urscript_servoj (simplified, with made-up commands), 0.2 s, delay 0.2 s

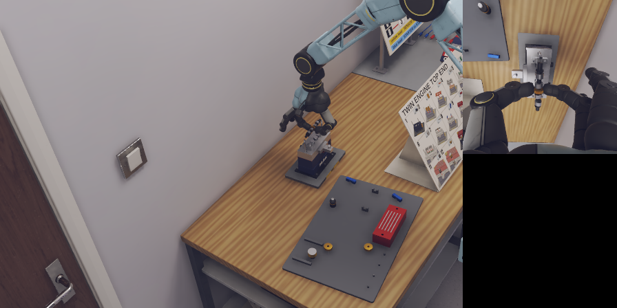R joints 8 43 7 92 -6 43 -6, 803 -35 159, 5 1 -100, 99 14 5, 13, tips 0 -22 158, 30 95 176, 0 15 160, -30 95 176. Torso joints 556. Camera -174 1180 1424, 58 -50 -65, -73 -66 -14
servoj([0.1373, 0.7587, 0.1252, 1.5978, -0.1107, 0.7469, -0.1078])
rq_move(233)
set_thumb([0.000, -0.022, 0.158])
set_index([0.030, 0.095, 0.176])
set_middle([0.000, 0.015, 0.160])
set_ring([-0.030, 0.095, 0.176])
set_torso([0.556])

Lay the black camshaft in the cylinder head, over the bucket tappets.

servoj([0.1365, 0.7582, 0.1228, 1.6065, -0.1111, 0.7269, -0.1035])
rq_move(255)
set_thumb([0.000, -0.018, 0.156])
set_middle([0.000, 0.009, 0.158])
set_ring([-0.030, 0.095, 0.177])
